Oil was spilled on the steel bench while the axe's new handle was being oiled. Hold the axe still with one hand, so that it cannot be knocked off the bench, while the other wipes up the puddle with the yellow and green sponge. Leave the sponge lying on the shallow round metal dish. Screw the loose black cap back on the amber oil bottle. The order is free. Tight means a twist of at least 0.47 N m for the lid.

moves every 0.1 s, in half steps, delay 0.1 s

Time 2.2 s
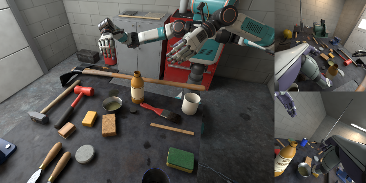C540 R468588423517579441508439421060t515510622i521586623m504585623r488586620l472589604e489610527 L536569398431564533542498591093t515510622i521397619m504395623r487394619l472398598e657570403

R520538443503468515500 L476538489513502533500
R525532448507470516500 L474538488514502532500
R526528452509472516500 L474538488514502532500
R526524456510472519500 L475536491514502532500
R529520459512474519500 L477532491513502527500
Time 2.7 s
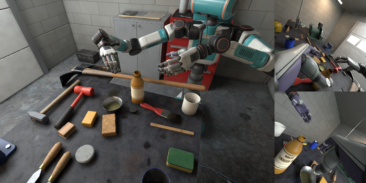C540 R474599407523583450539445426062t515509622i521586623m504586623r488586620l472588605e492611505 L528579395416535541544500590093t515510622i521397619m504395623r487394619l472398598e657590402

R530518463514476519500 L485524495510500520500
R531516468514476519500 L493514496505500513500
R531514468514476521500 L496506499
R531514468514476521500
R531514468514476521500
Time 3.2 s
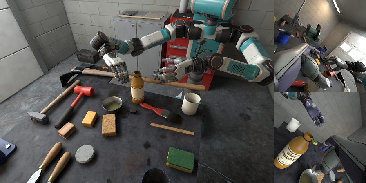C540 R481605397517593466565464433062t515509622i521586623m504586623r488586620l472588605e496603487 L524584393412518544545500589093t515510622i521397619m504395623r487394619l472398598e655602403

R531514468516476522500
R533514468516476522500
R533514468514478519500
R531514468514478519500
R529512471512480519500
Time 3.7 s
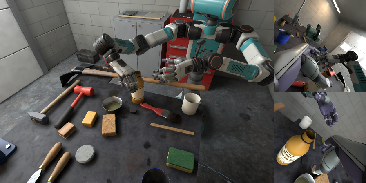C540 R490610388503599484585489448062t515509622i521586623m504586623r488586620l472588605e506590468 L524584393412518544545500589093t515510622i521397619m504395623r487394619l472398598e655602403

R523508480509486514500
R512504490507492508500
hold
hold
R500500500
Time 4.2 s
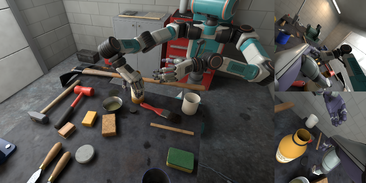C540 R494612384495599490590500456062t515509622i521586623m504586623r488586620l472588605e511585462 L524584393412518544545500589093t515510622i521397619m504395623r487394619l472398598e655602403

hold
hold
hold
hold
R502498502 L502498502
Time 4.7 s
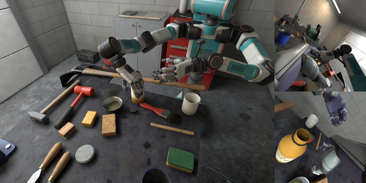C540 R494612384495599490590500456062t515509622i521586623m504586623r488586620l472588605e512585462 L524584393412518544545500589093t515510622i521397619m504395623r487394619l472398598e655602403

hold
L500498502
hold
hold
R500500500i500501500
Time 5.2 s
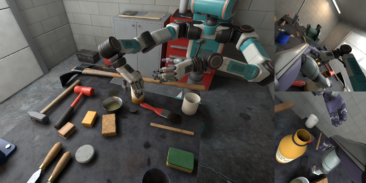C540 R494612384495599490590500456062t515509622i521586623m504586623r488586620l472588605e511585462 L524584393412518544545500589093t515510622i521397619m504395623r487394619l472398598e655602403

R500508500500498500500t500503500i500499500m500497500r500497500l500497501
R502520500i500498500
R500538498m500498500
R498550498500498502500t500500499i500502500
R500554498t500508499i500498500m500497500
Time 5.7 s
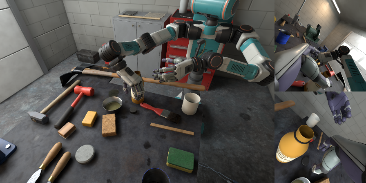C540 R494616384496599490590500457057t515512622i521585623m504583623r488584620l472585606e511588462 L524584393412518544545500589093t515510622i521397619m504395623r487394619l472398598e655602403

R500554498500498500500t500499500i500500499m500500499
R500554500t500500501i500501500m500499500
R500556500t501509499i500495501m500497500
R500554500t500499500i500498500m500501500
R500552500t500499500i500499500m500499500r500499500l500498500
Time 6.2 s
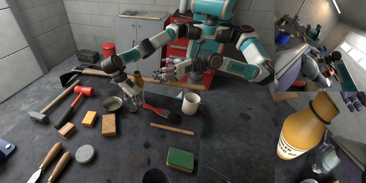C540 R494633384495599491591500458049t516518622i521583623m504581623r488584620l472585606e511598463 L524584393412518544545500589093t515510622i521397619m504395623r487394619l472398598e655602403

R500542500t499498500i500499499m500497500r500495500l501495501
R500528500t500505500i500495499m500492500r500492500l501492502
R502512500t500509500i500493499m500490500r500490500
Rt500509500i500492500m500489500r500489500l500493501
Ri500491500m500490500r500489500l500492501
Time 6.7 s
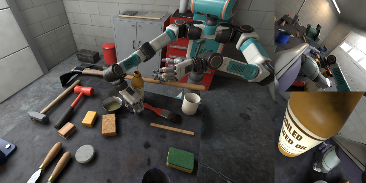C540 R494642383495599490591500458039t515521622i521577623m504573623r488575620l473577607e512601463 L524584393412518544545500589093t515510622i521397619m504395623r487394619l472398598e655602403

Rt499500500i500490500m500498500r500494500l500490500
Rt500506498i500494500m500498499l500495500
Rt502526491i500490498m500493497
Rt504536485i499486496m500490496
Rt504532486i499485496m500489496
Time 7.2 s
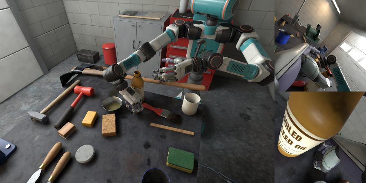C540 R494642383495599490591500458030t515525621i521570623m504570623r488567620l473568608e512601464 L524584393412518544545500589093t515510622i521397619m504395623r487394619l472398598e655602403

Rt503531487i499480495m501484495r500497500l500497500
Rt503529488i499478495m501483495
R500498502
R500486502t502529488i499480495
R500470500e495482503
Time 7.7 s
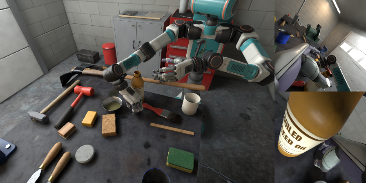C540 R494642383495599490591500458029t516527621i521571623m503570623r488564620l472566608e512601464 L524584393412518544545500589093t515510622i521397619m504395623r487394619l472398598e655602403

R500446500t501528489m502485495
R500426502
R502414502
R502412500
R502412500i500482496
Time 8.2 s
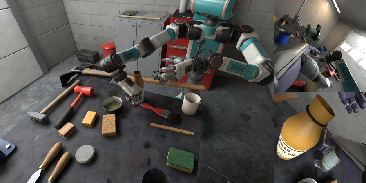C540 R494624384495599490591500458029t516526621i521570623m503569624r488564620l472565608e512589462 L524584393412518544545500589093t515510622i521397619m504395623r487394619l472398598e655602403

R502412502500498500500
R504412511
R508414520500498500500
R513422537500498500500
R521428556500496500500e451524549 L500500502
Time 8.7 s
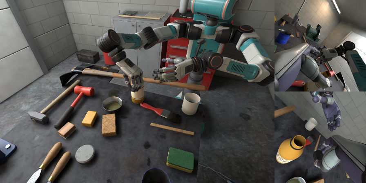C540 R495600386495599490591500460029t516526621i522570623m504570624r488564620l472565608e511578463 L524584393412518544545500589093t515510622i521397619m504395623r487394619l472398598e655602403

R525444577500494500500t501530487i498481495e439536567 L493508505
R532458592500494500500t502534485i498479494m501483494e433532584 L484520509
R536472600500494498500t503538482i499476493m501482493e434522599 L473538513
R537478596500492498500t504540480i499475492m501481492e445504595 L466548517
R525488567503492496500e468496565 L461556518
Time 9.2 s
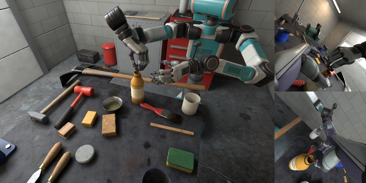C540 R503587409495599489593501464028t515526621i522570623m503570624r488564620l472565608e495584486 L520590395412518544545500589093t515510622i521397619m504395623r487394619l472398598e650607405

R509494526503494496500e489490524 L459556518
R488502477t504537482i500478494m502482493 L459558518
R477510446500498498500t502530488i500482496m502485495 L459556520
R483518454500498500500t502530487 L459554520
R492520480t503534484i498479494m501483493 L459552520
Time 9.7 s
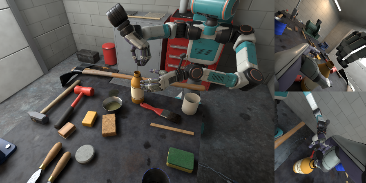C540 R502587409497599490595500468029t515526622i522570623m504570624r488564620l472565608e496582484 L510604400412518544545500589093t515510622i521397619m504395623r487394619l472398598e642616409

R496512497t503533485i498480494 L458548524
Rt503528489i499483496m500484494 L460544524
L466532517
L470516514
L475506513
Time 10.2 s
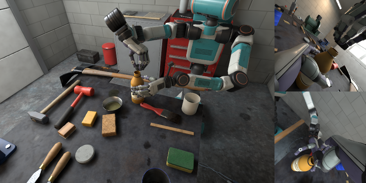C540 R501590406496599490595500468029t515526621i521570623m503570624r488564620l472565608e497582482 L499617406412518544545500589093t515510622i521397619m504395623r487394619l472398598e632624416

L481502512
L490500508
hold
hold
Lt500498500m500502500r500502500l500501501
